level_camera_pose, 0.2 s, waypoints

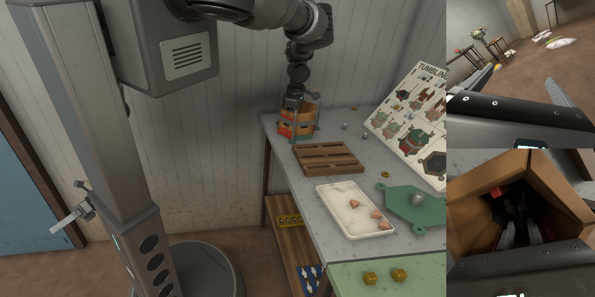R 267 525 942, 0 100 0, -50 0 -87, 27. L -589 675 542, -68 14 -72, -49 63 60, 110. Base. Camera 1422, -3 57 82, 100 5 0
R567631486500600500450500413027 L353669386432514428451563560110 B500500500

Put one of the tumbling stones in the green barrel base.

R567625486500600500450500413027 L353669385 B499500500
